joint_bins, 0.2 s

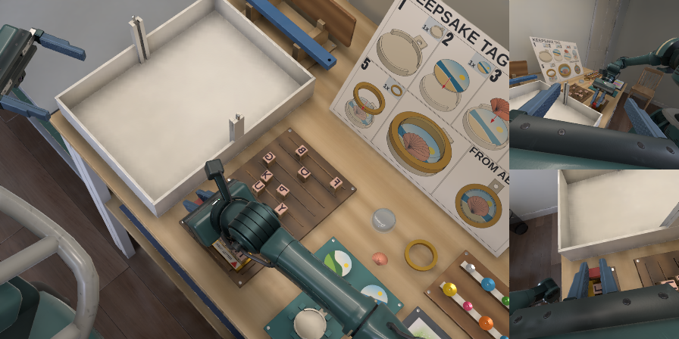R joints 47 53 -67 122 -123 48 8, 428 -82 60, 37 59 -71, 85 -53 0, 19. L joints 41 38 -23 83 -50 83 -69, 491 149 244, -9 -99 -7, -100 9 -1, 110. Torso joints 385. Base. Camera 10 -278 1092, 44 10 -89, 26 -97 2

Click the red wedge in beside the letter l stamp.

126 130 128 129 127 126 127 0 128 128 128 128 128 128 128 255 128 128 128 128
